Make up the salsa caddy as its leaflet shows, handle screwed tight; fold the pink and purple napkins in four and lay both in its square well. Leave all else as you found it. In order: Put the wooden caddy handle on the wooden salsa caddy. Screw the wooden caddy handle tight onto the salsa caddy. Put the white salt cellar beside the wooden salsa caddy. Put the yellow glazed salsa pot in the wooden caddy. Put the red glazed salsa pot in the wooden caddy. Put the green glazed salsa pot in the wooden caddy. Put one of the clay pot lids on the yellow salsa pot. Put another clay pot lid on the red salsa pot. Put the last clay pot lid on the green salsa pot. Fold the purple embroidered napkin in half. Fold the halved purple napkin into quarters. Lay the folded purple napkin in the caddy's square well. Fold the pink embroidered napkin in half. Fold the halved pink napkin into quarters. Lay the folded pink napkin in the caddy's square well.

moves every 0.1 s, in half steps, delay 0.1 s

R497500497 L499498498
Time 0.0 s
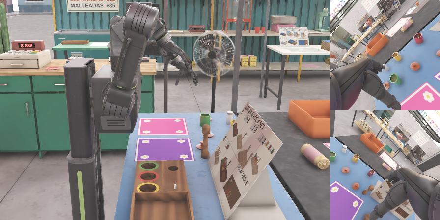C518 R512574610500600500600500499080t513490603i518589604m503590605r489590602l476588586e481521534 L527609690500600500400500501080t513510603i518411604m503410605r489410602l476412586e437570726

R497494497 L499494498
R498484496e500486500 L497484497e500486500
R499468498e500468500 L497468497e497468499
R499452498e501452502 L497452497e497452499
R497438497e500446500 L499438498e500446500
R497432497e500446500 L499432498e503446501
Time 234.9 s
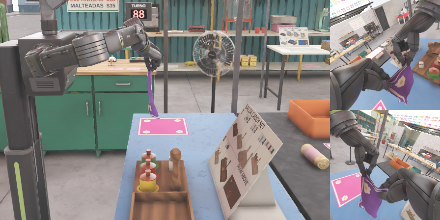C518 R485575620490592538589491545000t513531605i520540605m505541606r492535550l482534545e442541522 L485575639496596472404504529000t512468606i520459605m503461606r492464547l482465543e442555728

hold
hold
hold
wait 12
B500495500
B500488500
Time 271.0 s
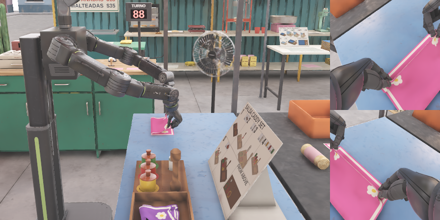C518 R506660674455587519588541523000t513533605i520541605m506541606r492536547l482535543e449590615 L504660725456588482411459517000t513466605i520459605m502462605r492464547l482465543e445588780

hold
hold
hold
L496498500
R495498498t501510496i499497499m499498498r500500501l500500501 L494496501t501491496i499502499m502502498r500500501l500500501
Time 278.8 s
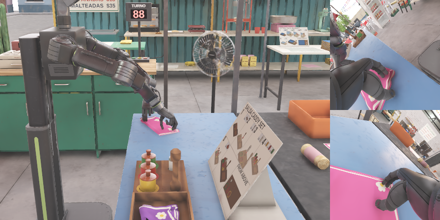C518 R504666685497600499600503498040t512513604i519565605m505566605r492534556l483533550e456582626 L472666723501600504502496600040t512487605i520435605m505435605r492466555l482467550e431593796

R502504525501454502500e505490507 L450504465498456501500i500498501
R500504526501454502500i501502500 L451504462498456501500
R499504527501456502500m500502501 L455504463501456502500m500497501
R499504527501456502500 L458504459501456502500i501498500
R497504528501456502500 L463504460500456500500
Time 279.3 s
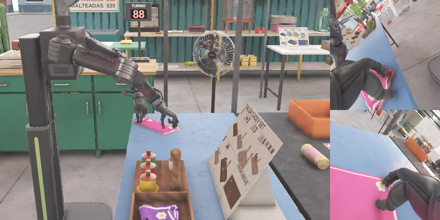C518 R505666690497600499596503529040t512513604i520566605m505565605r492534556l483533550e457579627 L463666716499600503471497596041t512487605i519434606m505434605r492466555l482467550e427595799

R494504531501454502500i501501501 L466506458500456500500
R492506532500454500500 L468504457500454500500i501499500
R489506531501454502500i501500500 L470504456500454500500
R488506532501456502500e506492528 L475504457500454500500
R485506531499456503500e506494528 L476504456502456499500
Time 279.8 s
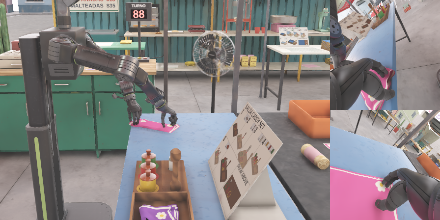C518 R504666696498600498582503558040t512513604i520566606m505566605r492534556l483533550e458577630 L456666708498600502442497582041t512487605i520434605m505434605r492466555l482467550e421606795

R483506531498456501500i500501500e504496529 L481504456502456499500
R482506530500456500500e505492531 L483504455502456499500m501498501
R482506530500460500500m500503501e503500527 L487504460500458500500
R483504525500464500500e501508517 L489504465500464500500i500499500m501499500
R484504522500472500500e497518508 L492504473501472502500i500500499
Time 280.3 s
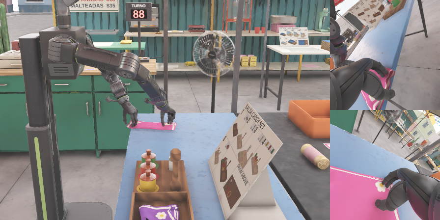C518 R502666702499600497560503580039t512513604i520565605m505565605r492534556l483533550e459575635 L452666699498600502420497560041t512487605i520434605m505434605r492466555l482467550e416617786

R485504515501478502500i500502501 L494504481501480502500i500501500
hold
R493504503m501503501 L496502495
R494506502498498501500 Li500499500
Lm500499501
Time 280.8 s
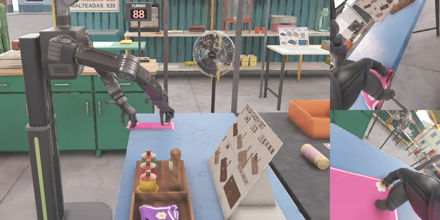C518 R500666706499600498549502587040t512513604i520566606m505566605r492534556l483533550e459577635 L451666695497600501413497549040t512487605i520435605m506434605r492466555l482467550e415621780

R496506500 Lm499499501
Rm500501501
hold
hold
Ri501502500 Li500500501
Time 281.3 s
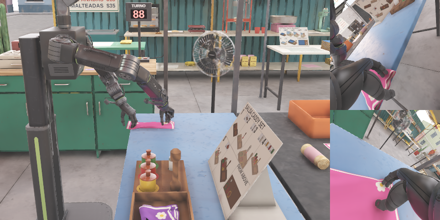C518 R500666706499600498548502587040t512513604i520566606m506567605r492534556l483533550e459577636 L451666695497600502413497549041t512487605i520434605m505434605r492466555l482467550e415621780

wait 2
Ri500501499
hold
Rm500500501
Ri500499500
Lm500500501
Rm499500501 Li500500499
R495500498 L497498499
R495484498e499500487 L497484499
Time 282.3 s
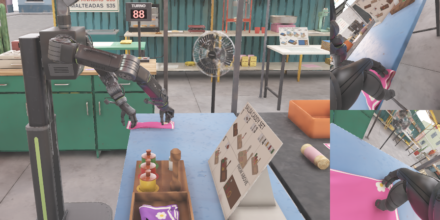C518 R500666706499600498548502587040t512513604i520566605m505566605r492534556l483533550e459577636 L451666695497600501413497549040t512487605i520435605m505434606r492466555l482467550e415621780

R489470494498502501500e500490476 L498468510500498500500m501500500
R466458487498508501500e500474459 L498458536500494500500m500500499
R435460476498516501500m501500499e494476437 L497460564500488500500
R402472466500524500500 L496476587500486500500
R381486458501530502500 L497498589502486499500e472468571
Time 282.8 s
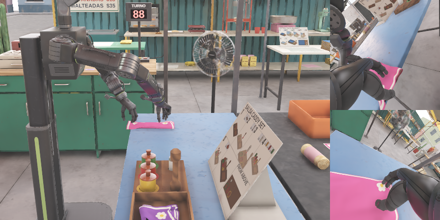C518 R494660703498600496553504585040t512513604i520566605m505566606r492534556l483533550e458574629 L451660701497600501411497545040t512487605i520434605m505434605r492466555l482467550e415619784

R373492453500534500500 L498520566502490499500
R370494452500536500500 L499534538
R369498450500536500500 L498542516
R373498453502534499500e449552439 L500536504500498500500
R382502455500532500500e453546453 L498524501
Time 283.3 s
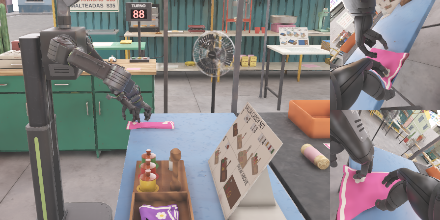C518 R468659694498600497572503570040t512513604i520566605m506566605r492534556l483533550e450584610 L451665712497600502408497540040t512487605i520434605m505434605r492466555l482467550e410615794

R402510464501526502500e462540468
R433526477499518503500
R464540487 L498504501i500500501
R485542496
R493538499
